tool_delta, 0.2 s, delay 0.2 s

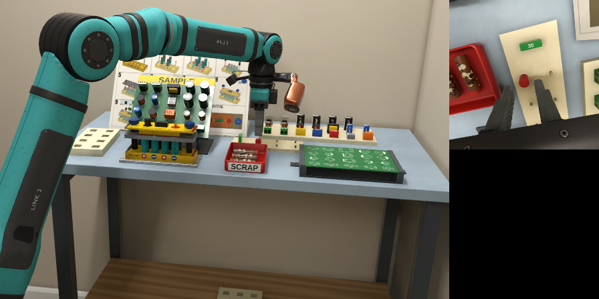R 107 406 1398, 0 100 0, 13 0 99, 30. Camera 1312, 1 32 95, 100 -3 0

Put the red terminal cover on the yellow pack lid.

R501500525
